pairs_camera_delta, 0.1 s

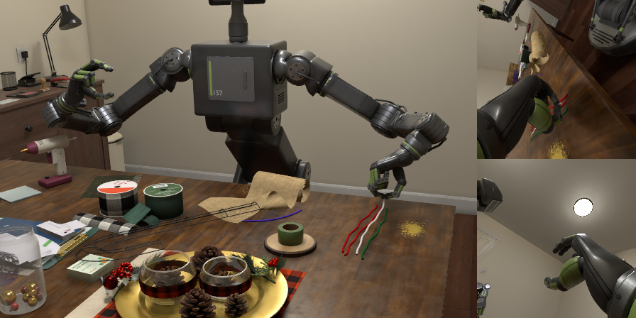R -370 -220 1642, 93 8 -37, -4 -95 -30, 58, tips 15 10 124, 24 81 125, 6 85 125, -10 40 66, -21 39 59. L 375 107 1500, -14 98 -11, 93 9 -36, 0, tips 17 -37 106, 19 -49 107, 7 -45 64, -10 -42 58, -22 -41 52. Camera 580, -3 -96 -29

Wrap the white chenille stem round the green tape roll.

R: position x=+12 y=+1 z=-4 rotation rx=+0.0 ry=+0.1 rz=-0.1 grip=-20 thumb thumb_x=+0 thumb_y=+11 thumb_z=+0 index index_x=+0 index_y=-11 index_z=+0 middle middle_x=+0 middle_y=-12 middle_z=+0 ring ring_x=+0 ring_y=+0 ring_z=+0 little little_x=+0 little_y=+0 little_z=+0 | L: position x=-10 y=-20 z=-6 rotation rx=+1.5 ry=-2.4 rz=+4.2 thumb thumb_x=+1 thumb_y=-4 thumb_z=-2 index index_x=+1 index_y=+4 index_z=-2 middle middle_x=+0 middle_y=+0 middle_z=+0 ring ring_x=+0 ring_y=+0 ring_z=+0 little little_x=+1 little_y=+1 little_z=+1
